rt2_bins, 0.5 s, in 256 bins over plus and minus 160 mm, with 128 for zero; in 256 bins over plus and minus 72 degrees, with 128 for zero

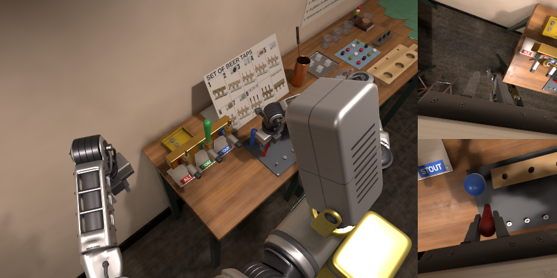R 373 -243 71, 0 0 -100, -7 -100 0, 26. L 460 315 353, 0 0 -100, 0 -100 0, 34. Base. Camera 60 348 1052, 42 -38 -82, -70 -72 -3

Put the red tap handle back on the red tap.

0 128 130 154 128 128 128 254 128 128 128 128 128 128 177 128 128 128
